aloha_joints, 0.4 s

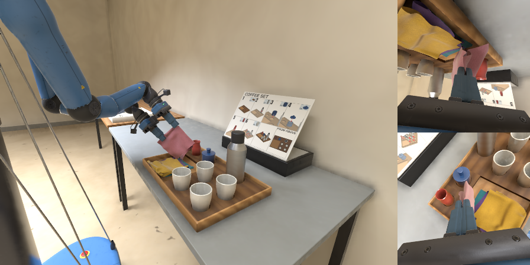R joints -37 16 88 -43 -93 -103, 553 -53 999, 49 -48 -73, -72 -69 -4, 2. L joints -18 -4 97 24 -51 -38, 509 -1 922, 53 -51 -68, 73 69 5, 2. Torso joints 798. Base. Camera 172 -850 1233, 52 80 -30, 84 -54 2
[-0.320, -0.076, 1.692, 0.420, -0.889, -0.659, 0.02, -0.638, 0.276, 1.531, -0.747, -1.631, -1.796, 0.02, 0.798, 0.000, 0.000, 0.000]

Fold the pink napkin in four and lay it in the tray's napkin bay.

[-0.395, -0.105, 1.693, 0.366, -0.824, -0.676, 0.00, -0.628, 0.166, 1.649, -0.750, -1.616, -1.716, 0.01, 0.798, 0.000, 0.000, 0.000]
